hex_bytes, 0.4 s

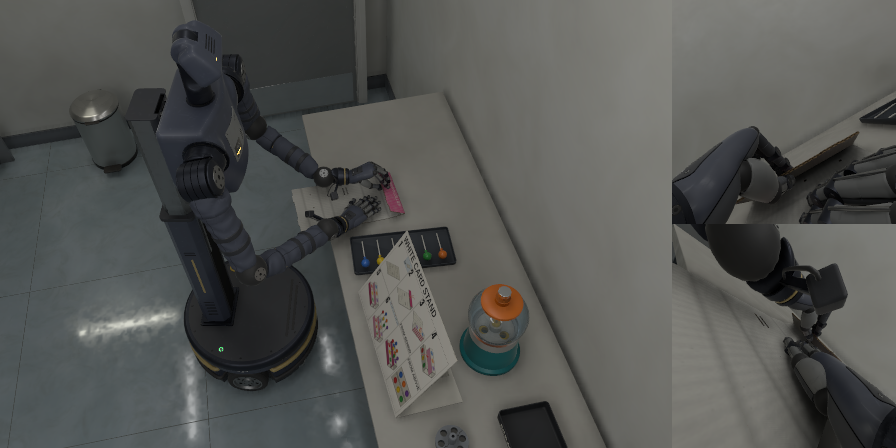R -24 1740 1411, 23 93 27, 59 -36 72, 30, tips 55 104 74, 27 143 97, 4 154 101, -18 144 98, -40 123 85. L 82 1659 1510, 76 65 -4, -65 75 -12, 0, tips 14 -37 124, 20 -49 125, 5 -50 124, -12 -50 121, -27 -52 109. Base. Camera 2453, -4 78 63, 100 6 0

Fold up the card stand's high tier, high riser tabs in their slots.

800800800800800800D7D8008008008008008007FE7FA81180780C8018008008007FA81A7EB6A180F783FFF7DA9618847F870686C7FD7A78237F47AA81F8007E57FD800800800
